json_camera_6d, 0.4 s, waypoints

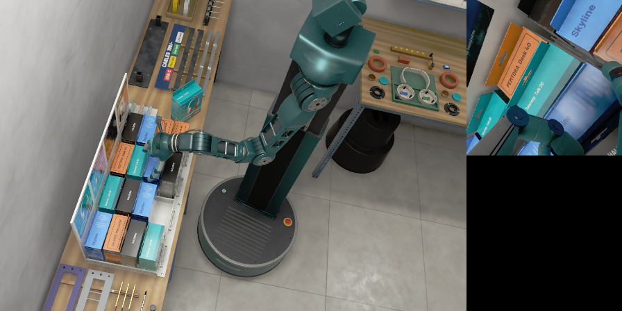R -308 3 1595, -64 32 70, 75 44 49, 111, tips 0 27 99, 71 41 153, -71 41 152. Base. Camera 1594, 15 -50 -85
{"arm": {"position": [-0.308, 0.003, 1.595], "rotation": [0.154, -0.839, 0.522, 0.750, 0.443, 0.492], "gripper": 0.111, "thumb": [0.000, 0.027, 0.099], "index": [0.071, 0.041, 0.153], "middle": [-0.071, 0.041, 0.152]}, "base": [0.000, 0.000, 0.000]}

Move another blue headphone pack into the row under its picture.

{"arm": {"position": [-0.310, 0.006, 1.606], "rotation": [0.154, -0.839, 0.522, 0.749, 0.444, 0.492], "gripper": 0.112, "thumb": [0.000, 0.028, 0.102], "index": [0.071, 0.041, 0.153], "middle": [-0.072, 0.041, 0.152]}, "base": [0.000, 0.000, 0.000]}
